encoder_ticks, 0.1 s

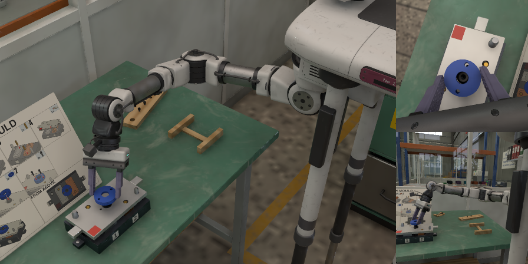R joints -5 84 -80 92 -85 74 -26, 543 511 908, -23 40 -89, 86 51 1, 59. Torso joints 603. Base. Camera -254 1119 1935, 48 -60 -64, -78 -62 0
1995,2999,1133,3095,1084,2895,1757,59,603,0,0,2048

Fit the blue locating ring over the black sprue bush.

1996,2998,1132,3096,1083,2894,1757,49,603,0,0,2048
